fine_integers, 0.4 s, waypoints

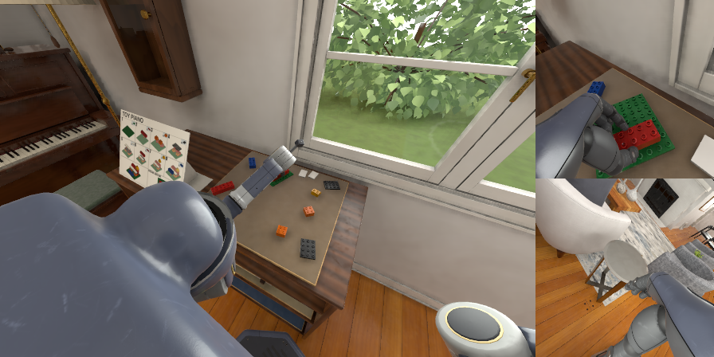R 365 -418 1015, 2 -1 -100, -65 -76 -1, 96, tips 15 -12 123, 21 106 124, 4 106 125, -13 107 122, -28 104 102. L 543 497 824, 39 -2 -92, -6 -100 -1, 14, tips 16 -26 124, 15 -66 125, 6 -45 63, -10 -42 56, -22 -42 51. Base. Head 48 43. Camera 88 62 1369, 49 55 -68, 75 -67 0
36512,-41772,101454,-29448,10922,-386,9600,1493,-1203,12306,2112,10564,12424,394,10632,12533,-1255,10667,12163,-2815,10435,10223,54261,49674,82411,30717,-876,6239,1421,1553,-2623,12404,1539,-6610,12520,638,-4479,6289,-1046,-4247,5589,-2204,-4199,5053,0,0,0,8424,7504

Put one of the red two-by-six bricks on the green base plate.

36504,-41798,101443,-29440,10922,-380,9600,1492,-1200,12307,2112,10562,12425,393,10631,12533,-1256,10666,12164,-2815,10434,10224,54173,49508,81425,30647,-842,6082,56,1832,-5807,11129,2116,-3344,11131,639,-4482,6282,-1067,-4268,5565,-2157,-4165,5103,-13,4,1,8398,7499
